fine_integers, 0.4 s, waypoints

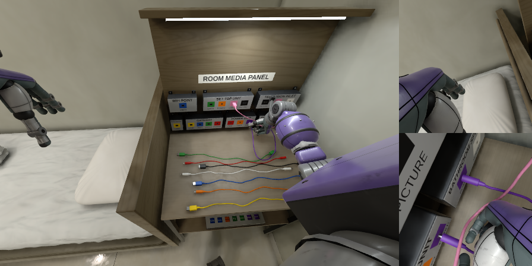R 484 -531 858, 60 48 -64, -21 -68 -70, 9, tips 17 30 107, 18 64 108, 7 43 74, -10 40 66. L 468 152 1187, 0 0 -100, -100 0 0, 96, tips 15 12 123, 21 -106 124, 4 -106 125, -13 -107 122. Base. Head -27 46. Camera 131 -36 1376, 62 -31 -72, -45 -89 0
48367,-53125,85825,-22904,5749,-6744,873,1741,2985,10677,1759,6405,10794,659,4312,7372,-1006,4003,6581,46827,15246,118694,22208,-22205,35,9600,1507,1201,12308,2107,-10567,12423,400,-10621,12530,-1251,-10690,12154,0,0,0,-4670,7987

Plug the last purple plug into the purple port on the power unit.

48332,-53120,85842,-22898,5741,-6734,59,1747,3552,10673,1879,5656,10813,656,4338,7408,-1006,4003,6592,46816,15254,118738,22209,-22208,37,9600,1507,1201,12308,2107,-10567,12423,400,-10621,12529,-1251,-10690,12154,21,-7,5,-4668,7986
